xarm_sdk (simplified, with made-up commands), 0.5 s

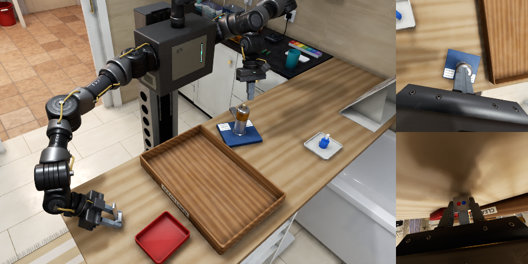R 482 -649 871, 45 58 -68, -79 61 0, 33. L 489 10 1066, 29 -15 -95, -46 -89 0, 0. Base. Camera 999 -842 1728, -51 54 -67, 70 71 5
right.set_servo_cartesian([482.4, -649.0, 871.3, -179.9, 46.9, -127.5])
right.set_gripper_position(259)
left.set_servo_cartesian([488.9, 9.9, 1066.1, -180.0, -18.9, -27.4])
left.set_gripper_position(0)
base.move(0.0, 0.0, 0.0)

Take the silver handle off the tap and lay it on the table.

right.set_servo_cartesian([481.9, -648.4, 902.7, -177.2, 46.9, -124.5])
right.set_gripper_position(0)
left.set_servo_cartesian([488.9, 9.9, 1065.9, -180.0, -18.9, -27.5])
base.move(0.1, 0.0, 0.0)
